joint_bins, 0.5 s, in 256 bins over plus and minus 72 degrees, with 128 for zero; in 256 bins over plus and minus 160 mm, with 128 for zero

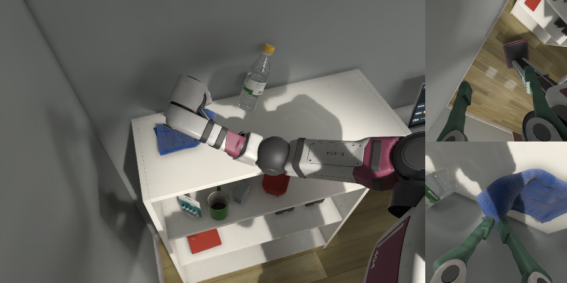R joints 61 10 61 -21 -108 44, 607 -318 1149, 23 -52 -82, 73 65 -21, 4. L joints 15 136 116 -42 85 -158, 271 287 1315, 0 0 -100, 0 -100 0, 100. Torso joints 876. Camera 281 205 1802, 29 -53 -80, -90 -43 -4

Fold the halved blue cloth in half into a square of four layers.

147 123 88 133 151 145 0 128 129 128 128 128 128 255 128
